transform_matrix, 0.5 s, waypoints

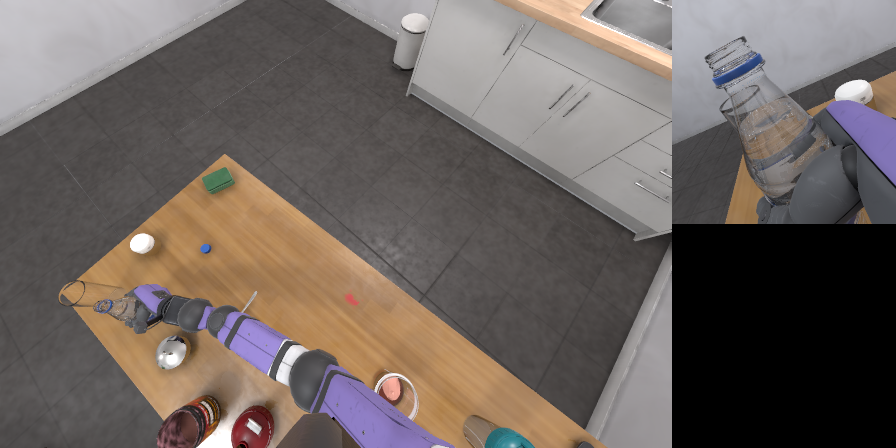R 655 328 96, 28 86 -42, 95 -31 0, 30, tips 17 22 120, 20 69 122, 5 65 122, -12 72 119, -28 76 107. Base. Head -47 69. Camera 238 -41 781, 25 -27 -93, -73 -68 0
matrix: 0.131 0.950 0.285 0.655 0.397 -0.313 0.862 0.328 0.908 0.000 -0.418 0.096; gripper: 0.030; thumb: 0.017 0.022 0.120; index: 0.020 0.069 0.122; middle: 0.005 0.065 0.122; ring: -0.012 0.072 0.119; little: -0.028 0.076 0.107
base: 0.000 0.000 0.000
head: -0.825 1.200

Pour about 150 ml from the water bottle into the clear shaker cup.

matrix: 0.134 0.949 0.284 0.655 0.398 -0.314 0.862 0.327 0.908 -0.003 -0.420 0.108; gripper: 0.016; thumb: 0.018 0.053 0.109; index: 0.020 0.061 0.121; middle: 0.005 0.049 0.115; ring: -0.012 0.063 0.117; little: -0.026 0.073 0.107
